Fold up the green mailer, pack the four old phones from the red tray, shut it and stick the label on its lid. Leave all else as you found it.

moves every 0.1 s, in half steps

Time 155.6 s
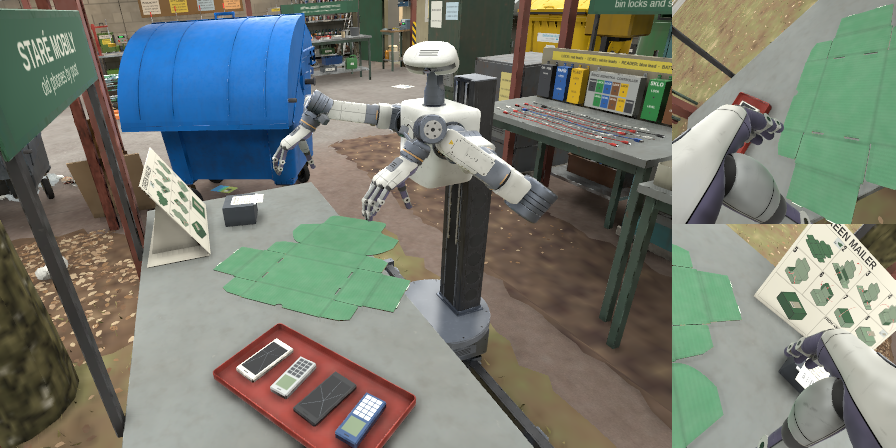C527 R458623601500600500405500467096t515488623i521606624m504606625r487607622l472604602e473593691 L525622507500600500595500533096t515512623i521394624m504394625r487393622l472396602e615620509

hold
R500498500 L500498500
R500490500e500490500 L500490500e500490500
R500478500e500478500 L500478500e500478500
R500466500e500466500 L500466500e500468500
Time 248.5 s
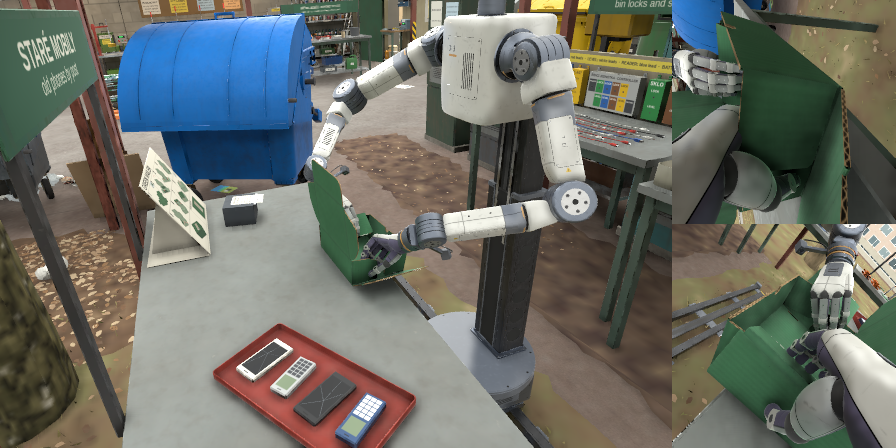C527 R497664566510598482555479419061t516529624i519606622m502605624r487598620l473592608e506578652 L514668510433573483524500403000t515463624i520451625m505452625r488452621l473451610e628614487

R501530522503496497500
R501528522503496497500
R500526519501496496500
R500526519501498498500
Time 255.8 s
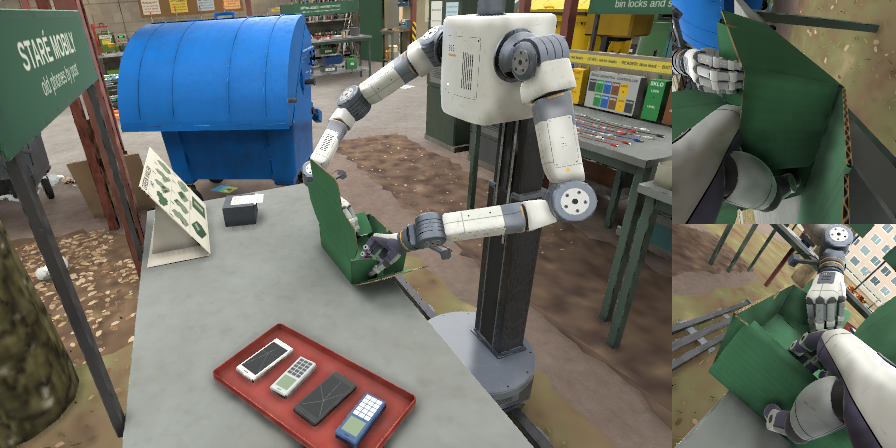C527 R497666567517595474554469422060t516528624i519604623m503603624r487598621l473592608e509584652 L514668510433573483524500403000t515463624i521451625m504452624r487452621l473451610e628614487

R500514513512498508500e489484501
R500514513520498511500r500498500e482474498 Li498516492m501508495r501502499
R501516511523498514500e481472494
R502520511523498514500
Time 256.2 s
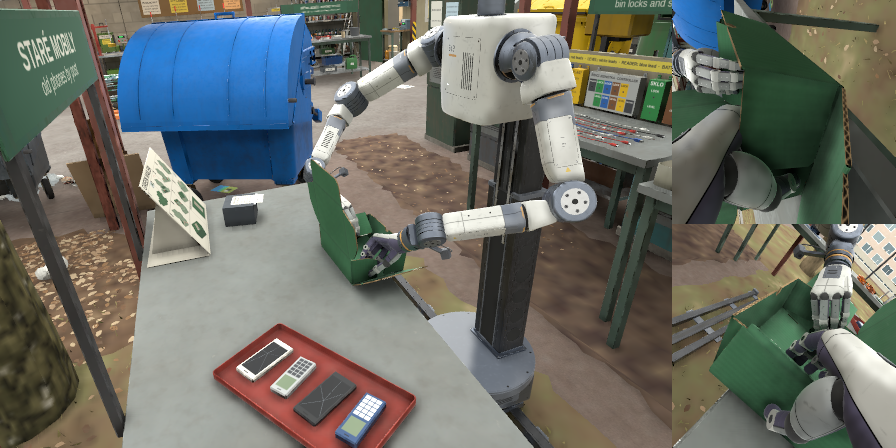C527 R497666567513597480555476420060t516528624i519604623m503603624r487598621l473592608e507579652 L514668510433573483524500403000t515463624i521451625m504451624r488452621l473451610e628614487

Rr500498501
hold
hold
R501514509509502503500
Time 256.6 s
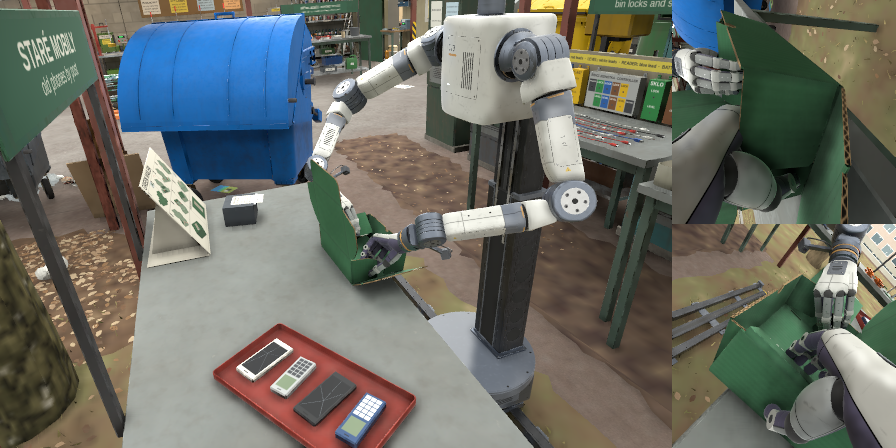C527 R497665567509598484555481419059t516528624i519603623m503602624r487597622l473592608e506578652 L514668510433573483524500403000t515463624i520451625m505451624r488451621l473451610e627613487

R503504505506508500500r500499500
R501494503501510498500
R501484503493508496500t500502499i501490502m500497501
R499474502486508491500
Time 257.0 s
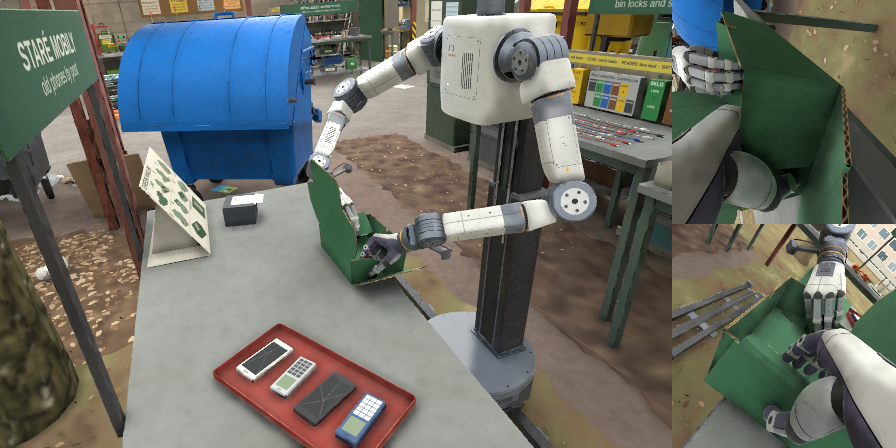C527 R498662566512597480549477416055t516527624i521595625m504598625r487596622l473592608e507578656 L514668510434573483524499403000t515463624i520451625m505451624r488452621l473451610e628614487

R498470499482510490500t500504499r500499500
R499472502480510491500i500498500
R503476503480508491500t501503499
R502480507480508489500
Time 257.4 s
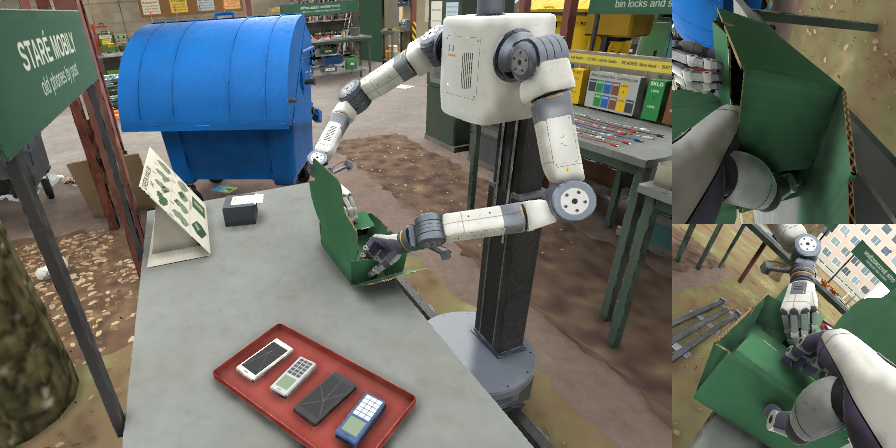C527 R499656566517592465541461418052t516528623i521593625m504598626r487596622l473592608e511580662 L513668510434573483524499403000t515463624i520451625m505452624r488452621l473451610e628613487

R502484507482510492500t500501500i500497501m500499500l499500500
R501490509484510492500
R502492507487508494500i500498500 L500502500499500502500
R499496504492506497500r500499500l500502499 L500504500498500506500
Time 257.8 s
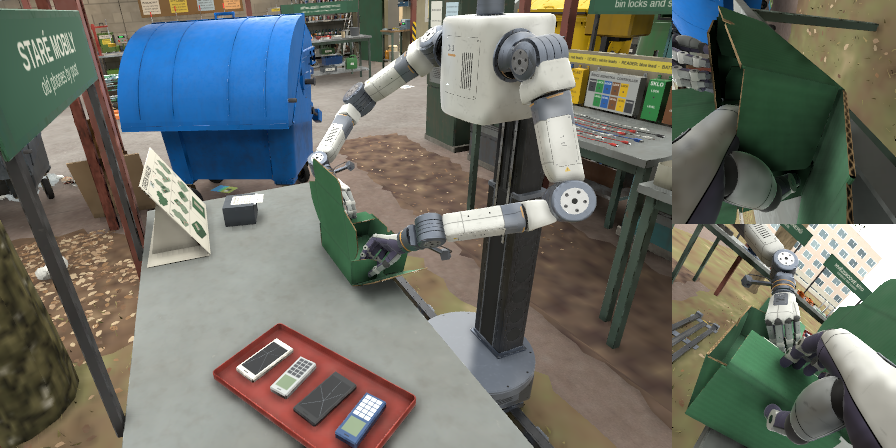C527 R499654568519587455534451420050t516528624i521590626m504597626r487596622l472590609e515584667 L513669510433572483524499403000t515463624i520451625m505452624r488452621l473451610e628613487

Rt500502500i500499500 L500504500497500508500
R501502498500500500500t500503499i500498500m500499500l500502499 L501504498499500510500
Ri500499500r500499500l499502499 L501504498498500512500
Rt500502500 L501506498496500511500
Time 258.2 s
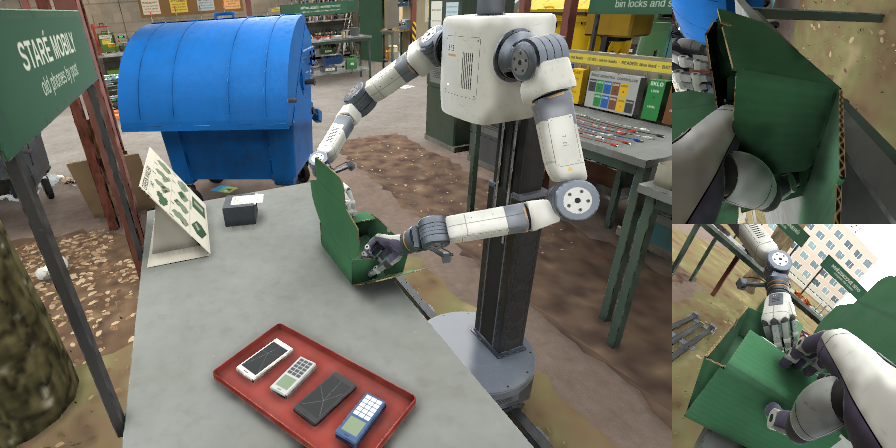C527 R499654568519587454533450420048t516530623i521588626m504597626r487595622l473589609e516584667 L514668510429568482525500403000t515463624i520451625m505452624r488452621l473451610e629613488

L500506500496500511500t503475489i499516493m500507496
Rr500499500l499503499 L500508500497500509500
Ri500499500m500499500l499502499
Rt500502499
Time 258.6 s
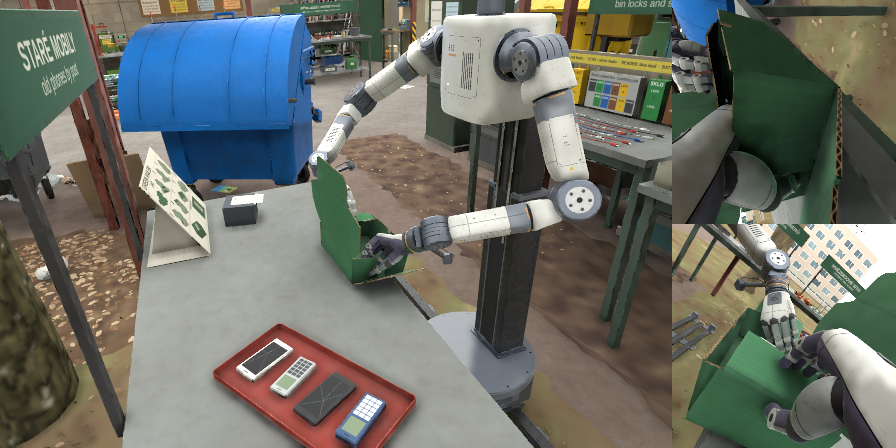C527 R499654568519587454533450420048t516529624i521588626m504596626r487594622l473589609e516584667 L514668510427565481525499403000t516464624i523451625m504452624r488452621l473451610e631613488

Rm500499500r500499500
Rm500499500
hold
Rr500499500 L498502499500500500500
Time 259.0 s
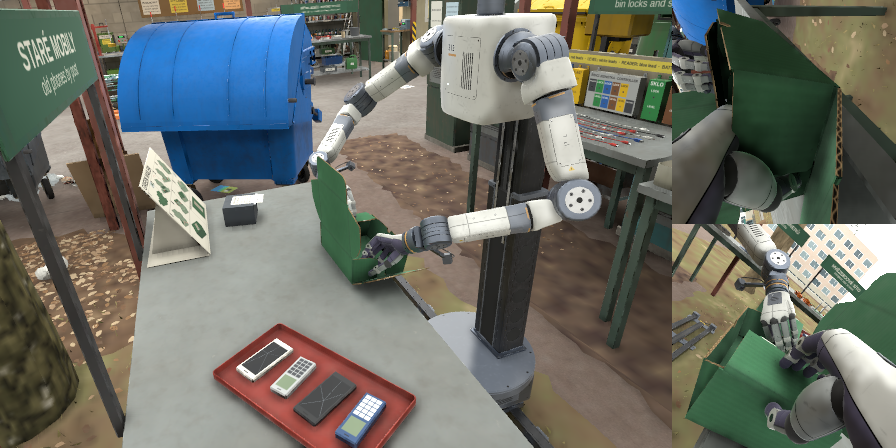C527 R499654568519587454533450420047t516530623i521588626m504595626r487593622l473587610e516584667 L514668510427566481525499403000t516464624i523451625m504452624r488452621l473451610e631613488

hold
L498502499
Rr500499500
hold
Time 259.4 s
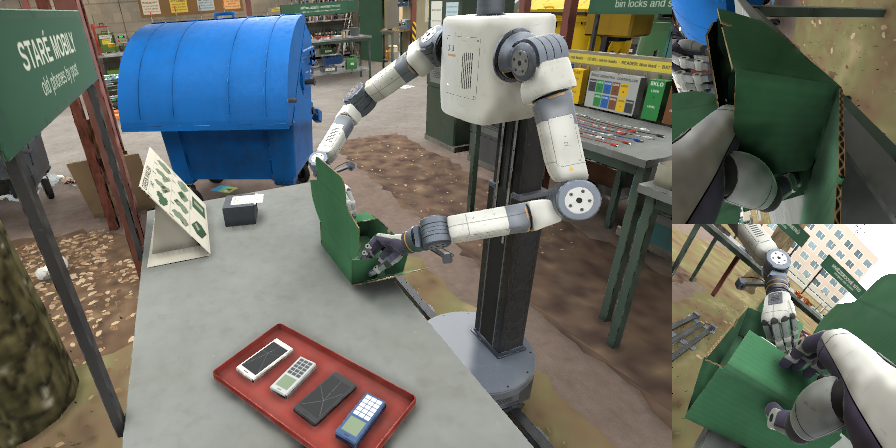C527 R499654567519587454533450420046t516530623i521588626m504595626r487592622l473587610e516584667 L514668510427566481525499403000t516464624i523451625m504452624r488452621l473451610e630613488

L500504500
R497502501r500499500 L500508500500502506500t501474489i496517492r500502499
R496502501 L500510500499502510500
Re506508500 L501510498497502508500
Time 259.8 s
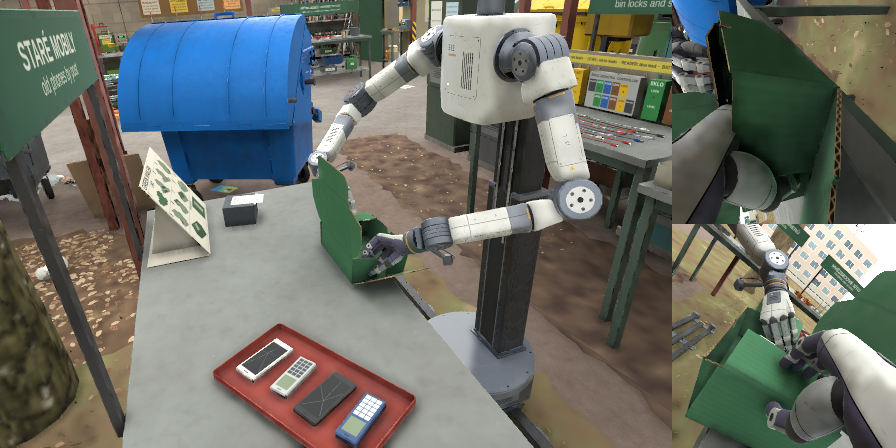C527 R499654568519587454533450420046t516530623i521588626m504595626r487591622l473587610e516584667 L514668510425564481525500403000t516464624i521451625m504452624r488452621l473451610e631613488

Rr500499500
hold
hold
Rr500499500
R498500499
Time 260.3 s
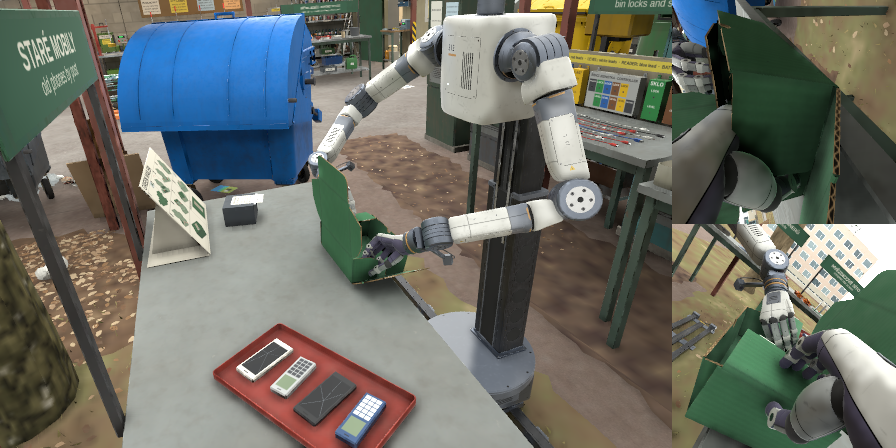C527 R499654568519587454533450420046t516530623i521588626m504595626r487590622l473587610e517585667 L514668510426564481524500403000t516464624i521451625m504452624r488452621l473451610e631613487

R500482506511500504500t499497501m500499500 L498510499499502502500
R501462517527502509500t499486502m500496500 L496510499501500498500
R501450528533502513500t499477502i500501500m500494500 L496508501502500494500
R505450535533500513500t500478501 L498506499502500494500
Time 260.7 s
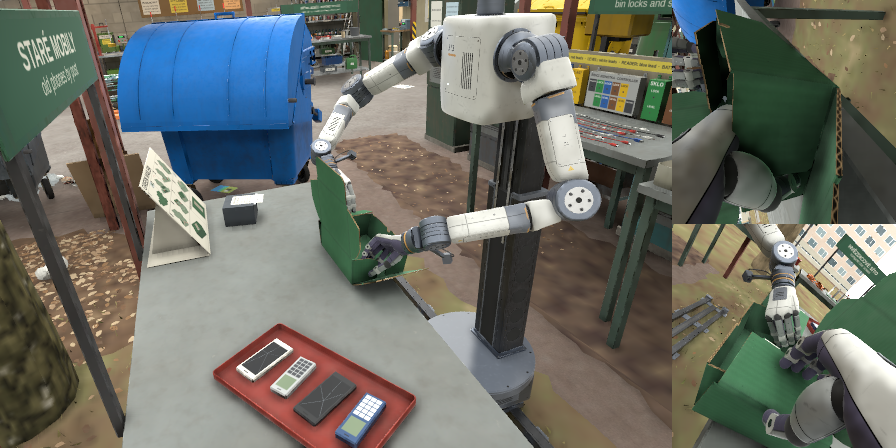C527 R499649571514592464535462414052t515523624i521588626m504593626r487590622l473587610e513575672 L514668510428567482524500403000t515464624i521451625m504452624r488452621l473451610e630613487

R509456543534500512500e475410525 L498506499502500494500
R515462549536502512500t500502500i500499500m500497500r500496500l499500500 L498504499502500494500
R535470552534504512500t500502500i500492500m500495500r500495500l499498500 L500502500501502492500
R562480553530508510500r500495500l500499499 L500502500501502492500
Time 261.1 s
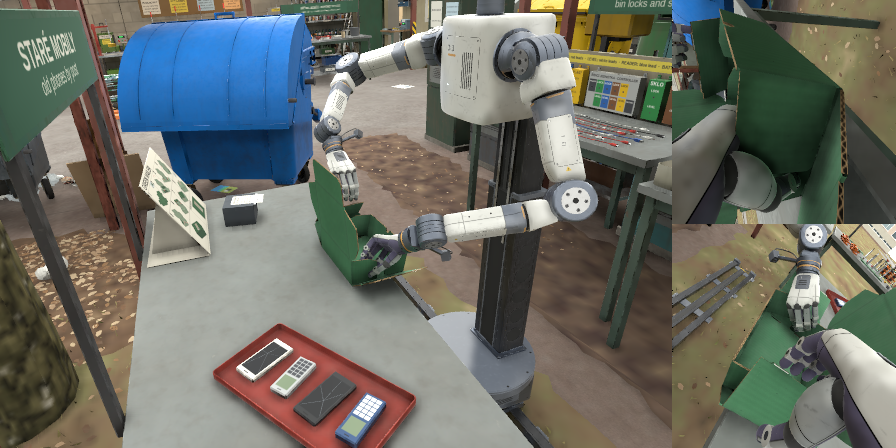C527 R502639583503600491536491407062t515510625i521586626m504587626r488587622l473585610e509557678 L514669510433572483524499403000t515464624i521451625m504452624r488452621l473451610e628613487

R583492549527512507500t500502500i500497500m500495500r500495500l500501499 L498502499502500494500
R593498542523514506500i500498500m500495500r500496500l499503498
R592506522521520505500l499503498 L500502500
R585514499520528503500t500502499l499508498
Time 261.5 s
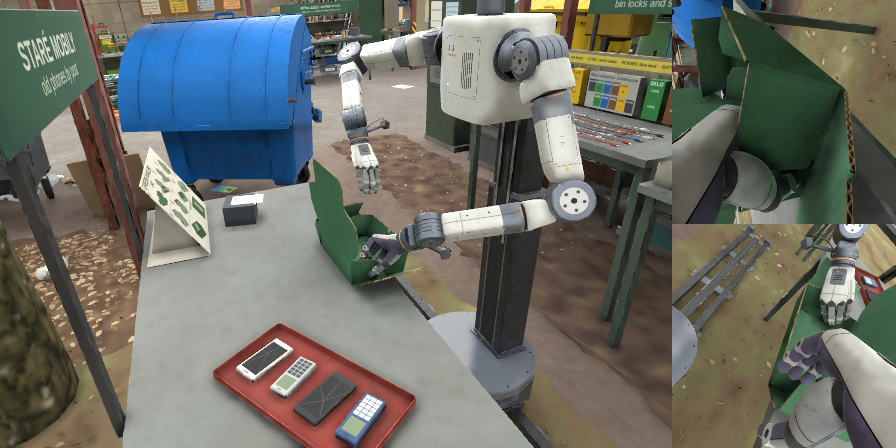C527 R521639592498600509526509404055t515511625i521581626m504581626r488582622l473583611e512551683 L514668510435574483524499403000t515464624i521451625m504452624r488452621l473451610e627613486

R566520474515534501500t500500499
R547524455510536501500t500508499i500495499m500497499
R534526442508538501500t500501500i500500499m500500499l500493500
R530528436506538500500l500493500
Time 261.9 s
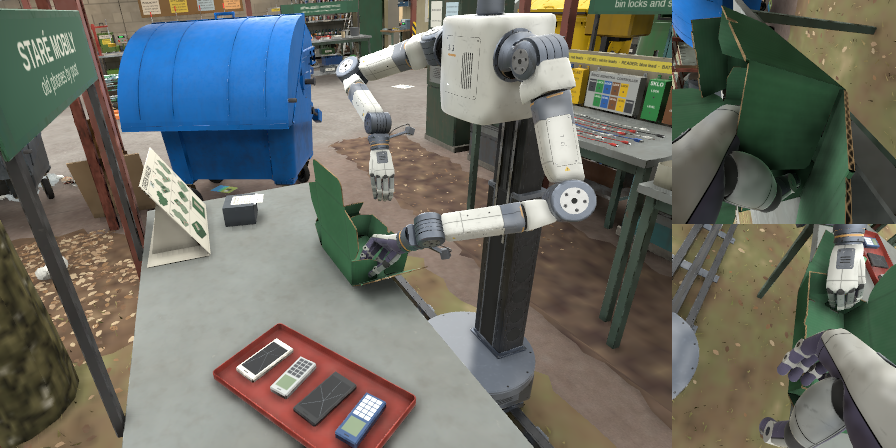C527 R532643586500598518505518402049t515515624i521578625m504579625r488581622l473590609e510564675 L514669510435574483524499403000t515464624i521451625m504452624r488452621l473451610e627613486

R529528434504538499500
R529528434504536499500e496570423
R529530432504536499500e502570418
R530532430504538501500e510572415
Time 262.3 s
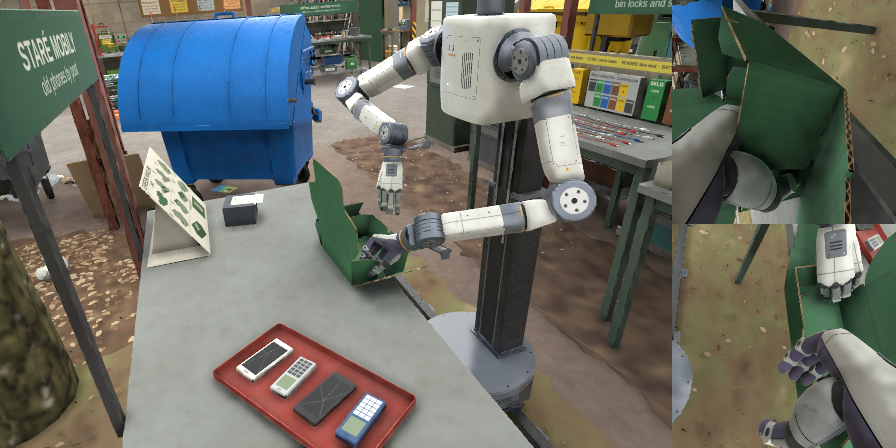C527 R539649571507598521475522406052t515514624i521580625m504580625r488581622l473583609e509579659 L514669510435574483524499403000t515464624i521451625m504452624r488452621l473451610e627613486

R536538425501538503500e523576413
R539542420499536502500
R545546418497534503500
R545548422494532504500m500500501
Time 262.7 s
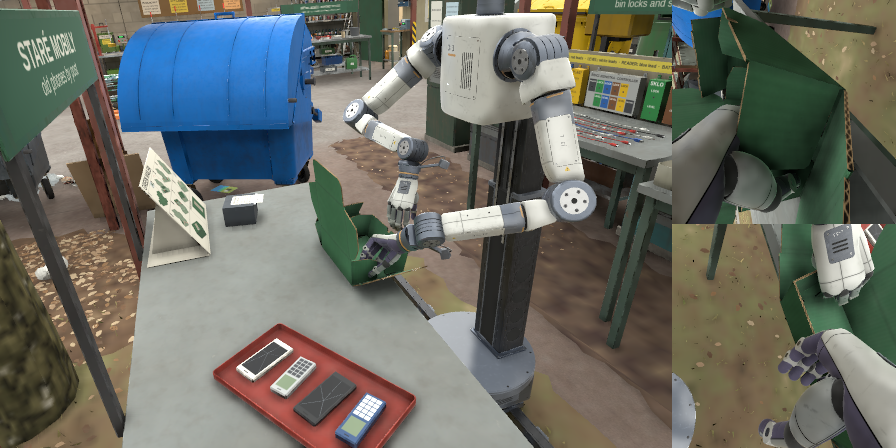C527 R548658554511598519451522416052t515513624i521580625m504580625r488581622l473583609e516596640 L514669510435574483524499403000t515464624i521451625m504452624r488452621l473451610e627613486

R533534446495522503500
R514514477
Lt501475489m501506497r501502499
hold
